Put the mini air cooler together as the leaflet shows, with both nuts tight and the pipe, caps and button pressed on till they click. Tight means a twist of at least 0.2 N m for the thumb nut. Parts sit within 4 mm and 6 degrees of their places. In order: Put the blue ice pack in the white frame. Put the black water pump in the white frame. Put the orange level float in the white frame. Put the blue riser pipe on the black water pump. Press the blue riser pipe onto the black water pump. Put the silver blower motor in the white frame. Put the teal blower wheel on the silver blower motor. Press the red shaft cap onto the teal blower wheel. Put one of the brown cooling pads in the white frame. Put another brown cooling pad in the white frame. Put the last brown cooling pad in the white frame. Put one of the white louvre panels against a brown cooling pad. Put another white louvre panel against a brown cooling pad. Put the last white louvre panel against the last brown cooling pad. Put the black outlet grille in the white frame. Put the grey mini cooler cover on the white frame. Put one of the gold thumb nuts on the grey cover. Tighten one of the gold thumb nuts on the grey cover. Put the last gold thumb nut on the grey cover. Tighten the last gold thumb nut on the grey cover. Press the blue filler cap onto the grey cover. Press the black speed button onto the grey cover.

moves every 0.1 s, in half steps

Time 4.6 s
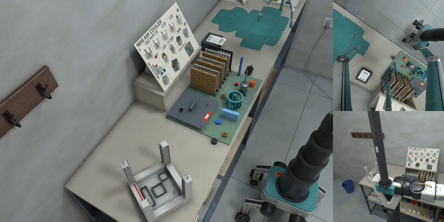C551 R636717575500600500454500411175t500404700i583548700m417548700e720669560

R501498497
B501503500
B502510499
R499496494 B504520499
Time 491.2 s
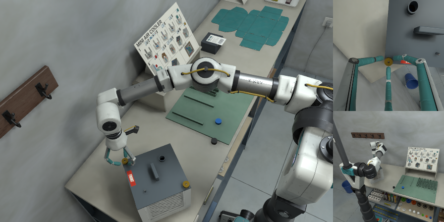C551 R442750387500600500494500400034t500476699i520511699m479512699e526665418

R504498498502350499500i502501501
R501498497502350499500
R501498497500350500500
R501498497500348500500
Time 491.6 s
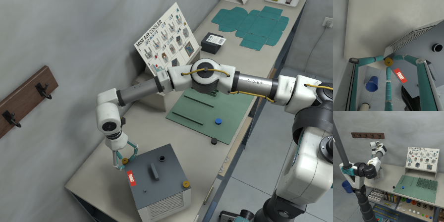C551 R442750386500600500581500441038t500475700i522512700m478512700e526666418

R502496499500348500500
R502496499500348500500
R503496496500350500500
R503498496500350500500
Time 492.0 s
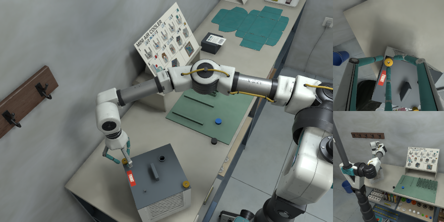C551 R442750387500600500596500527038t500475700i522512700m478512700e526667418

R503498496501350502500
R501498497501350502500
R501498497500350500500
R501498497500348500500
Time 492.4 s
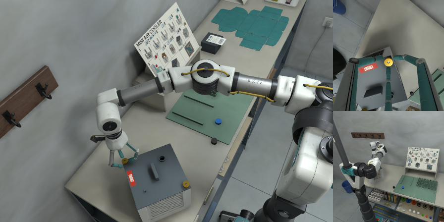C551 R442750387500600500539500592038t500475700i522512700m478512700e526668419

R501498497500348500500
R503498496500348500500
R504496498500350500500
R503496496500350500500
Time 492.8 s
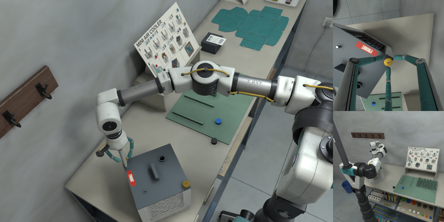C551 R442750387500600500452500588038t500475700i522512700m478512700e526669419

R501498497500350500500
R501498497500350500500
R501498497500358500500e499500494
R503498496500398500500
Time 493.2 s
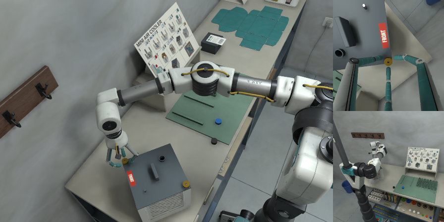C551 R442750387500600500404500529038t500475700i522512700m478512700e526670419

hold
R503498496
hold
hold
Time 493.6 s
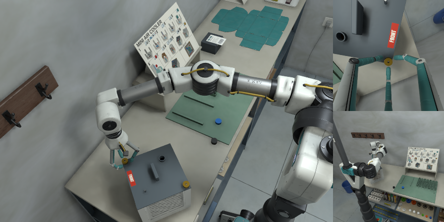C551 R442750387500600500400500496038t500475700i522512700m478512700e526669419

Rt500503500i497499500m503499500
R503500496t500506500i495498500m505497500
R503502496i495497500
Rt500505500i496497500m504497500
R501502497t500506498i493496498m507496498
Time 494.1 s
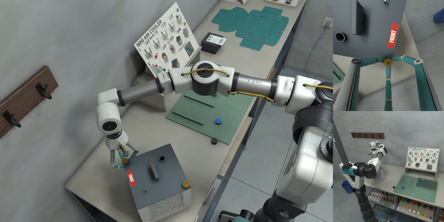C551 R442750387500600500400500496025t500481700i517509700m483509700e526669419

R501502497500506500500t500502500i498499500m502499500
R501502497500548500500t500505499i494497498m506497498
R501502497500596500500t500510497i487493496m513493496
R501500497502634499500t500514495i482490493m517489493
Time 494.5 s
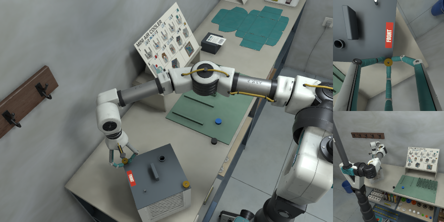C551 R442751387500600500401500510022t500483700i515508699m485510699e526670419

R501500497502648499500t500511496i486492495m513490495
R503500496500650500500t500509497i488493496m510491496
R503500496501650502500i489494496m509491496
R503500496501650502500t500510497i488493496m511491496
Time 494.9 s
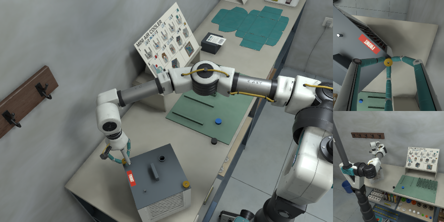C551 R442751387500600500452500588021t500483699i514508699m486509699e526669419

R501500497500652500500t500511497i487492495m511490495
R501500497500652500500i486492495m512490495
R501500497500652500500
R501500497500650500500i487492495m511489495
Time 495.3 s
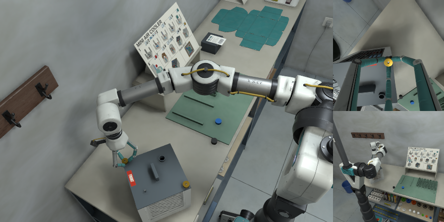C551 R442751387500600500528500596020t500483699i514508699m486509699e526669419

R501500497500650500500
R501500497500652500500
R501500497500652500500
R500500496500652500500e498490492
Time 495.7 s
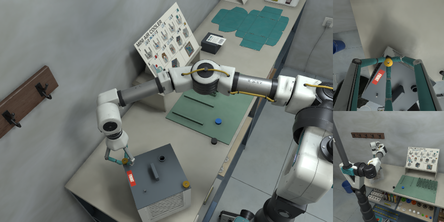C551 R442751387500600500596500527020t500483699i514508699m486509699e526668419

R501500497500650500500
R501498497502650499500
R501500497500650500500
R501500497500652500500
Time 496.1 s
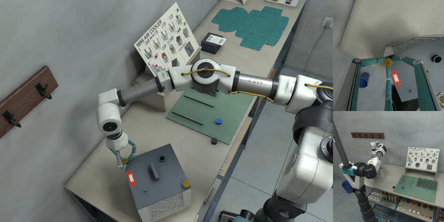C551 R443751387500600500587500451020t500483699i514508699m486509699e526666418

R501500497500652500500
R501500497500652500500
R499500498500652500500
R501500497500650500500
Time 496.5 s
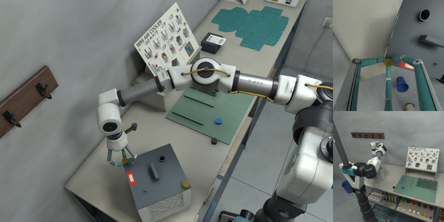C551 R442751387500600500505500400020t500483699i514508699m486509699e526665418

R501500497500650500500i487491495m512488495
R501500497500650500500
R502500499500644500500
R502500499500602500500
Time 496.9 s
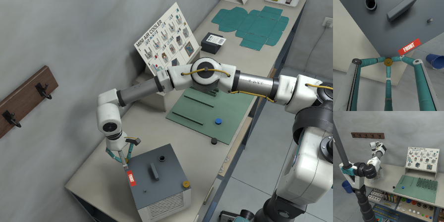C551 R442751387500600500426500433020t500483699i514508699m486508699e526664417

R502500499500554500500
Ri488491495m511489495
hold
hold
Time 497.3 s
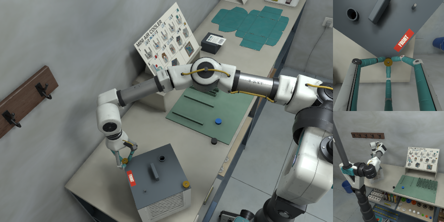C551 R442751387500600500412500453020t500483699i514508699m486508699e526664417

R502498499t500508498i491494497m508491497
R504496498500490500500t500503499i497498499m503497499
R504496498500450500500t500499500i501500500m499500500
R501496497500402500500t500499500i501500500m499501500
R501498497500366500500t500498500i502500500m499501500
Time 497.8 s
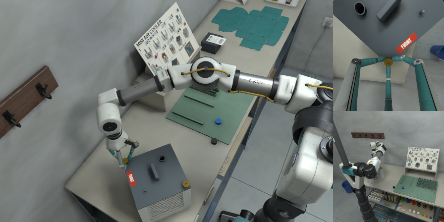C551 R442751387500600500420500440024t500482699i516510699m484509699e526664418

R501498497500352500500t500498500m498501500
R503498496500350500500t500494500i505503500m495503500
R503498496500350500500t500495500m495503500
R503496496501350502500
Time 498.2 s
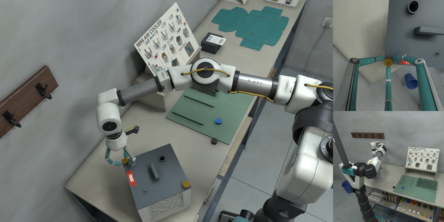C551 R442751387500600499505499400035t500476699i521512699m480512699e526666418

R501496497501350502500
R501496497501348502500
R501498497502348499500
R503498496502348499500
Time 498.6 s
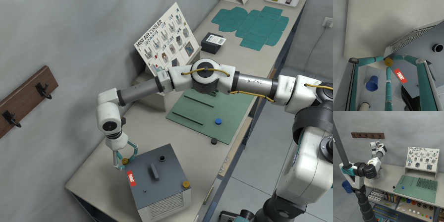C551 R442750387500600500581500442037t500475699i522512700m478512699e526667418

R503498496500350500500
R503498496500350500500
R502498499500350500500
R501496497501350502500
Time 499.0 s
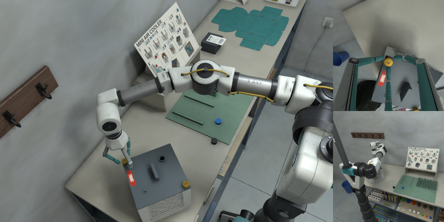C551 R442750387500600500596500527037t500475699i522512700m478512699e526668418

R501496497500348500500
R503496496500348500500e501498497
R503498496500348500500
R503498496500350500500
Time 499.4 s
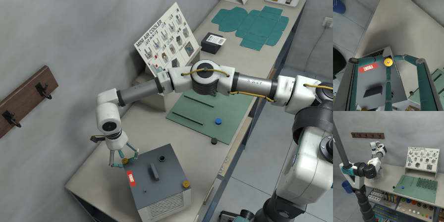C551 R442750387500600500539500592037t500475699i522512700m478512699e526668418

R501498497500350500500
R502498499500350500500
R501498497500350500500
R503498496500350500500
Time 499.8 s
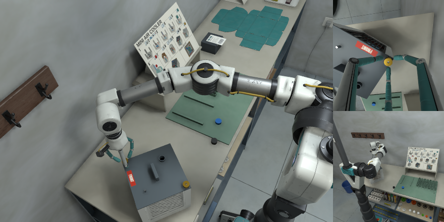C551 R442750387500600500453500588037t500475699i522512700m478512699e526669419

R503498496500348500500
R501498497500348500500
R501498497500358500500
R501498497500400500500
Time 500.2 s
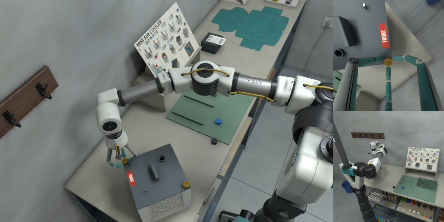C551 R442750387500600500402500519037t500475699i522512700m478512699e526670419

R503498496500446500500
hold
hold
hold
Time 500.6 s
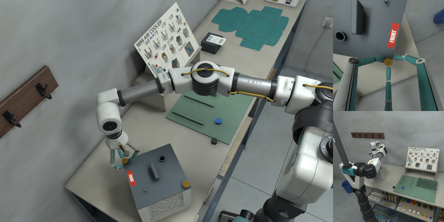C551 R442750387500600500400500495037t500475699i522512700m478512699e526670419

Rt500502500i497499500m502499500
R501500497t500504500i495498500m504498500
Rt500504500i496498500m504498500
R501502497t500504500i496497500m504498500
R503502496t500501500i499499500m501499500
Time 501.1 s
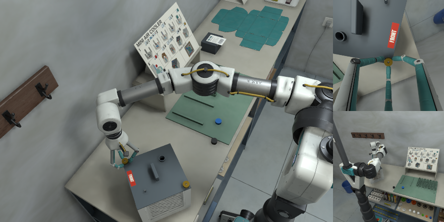C551 R442750387500600500400500495027t500480699i517510699m483510699e526670419

R503502496500508500500t500506499i492495498m507496498
R501502497500550500500t500512496i485491494m515491494
R501500497500598500500t500509497i488493496m511494496
R501500497502634499500t500509497i486494495m512492496
